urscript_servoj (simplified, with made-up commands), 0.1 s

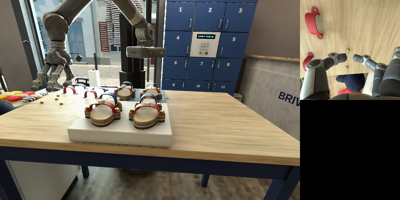R joints 83 50 3 83 -9 47 -48, 181 -655 91, 9 -10 -99, 66 -74 13, 15, tips 0 -20 158, 30 125 157, 0 18 160, -30 125 157. Torso joints 853. Base. Camera 932 -823 284, -65 67 -36, 71 70 3
servoj([1.4515, 0.8734, 0.0491, 1.4556, -0.1557, 0.8192, -0.8315])
rq_move(229)
set_thumb([0.000, -0.020, 0.158])
set_index([0.030, 0.125, 0.157])
set_middle([0.000, 0.018, 0.160])
set_ring([-0.030, 0.125, 0.157])
set_torso([0.853])
set_base([0.000, 0.000, 0.0000])

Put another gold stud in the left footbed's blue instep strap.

servoj([1.4676, 0.9482, 0.0490, 1.3867, -0.1508, 0.8029, -0.8454])
set_thumb([0.000, -0.021, 0.158])
set_index([0.030, 0.124, 0.158])
set_base([0.000, 0.000, 0.0003])
